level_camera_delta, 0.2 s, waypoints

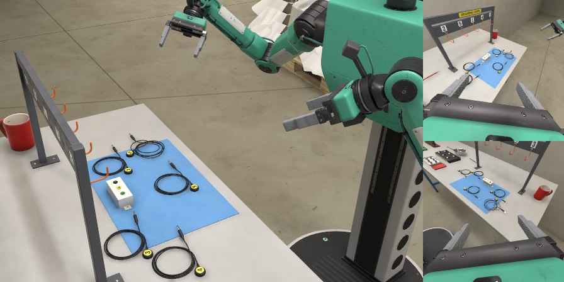R -108 521 1467, -32 58 -75, -95 -23 23, 110. L 179 427 816, -75 51 42, 53 6 85, 110. Camera 1615, 0 51 86, 100 0 0

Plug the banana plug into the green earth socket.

R500500500500500500500 L410540550510521494500
